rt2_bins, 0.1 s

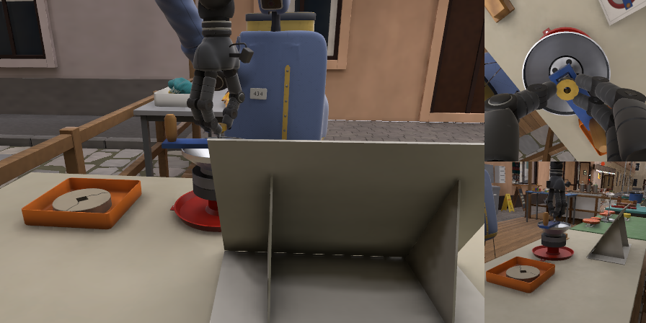R 748 -53 1014, 0 1 -100, 87 -49 0, 24, tips 0 -23 176, 15 24 178, -15 23 177. Base. Camera 1488 136 1185, -93 -17 -32, -18 98 0

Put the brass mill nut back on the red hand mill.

0 128 128 126 128 128 128 240 128 128 128 128 128 128 128 128 128 128 128 128
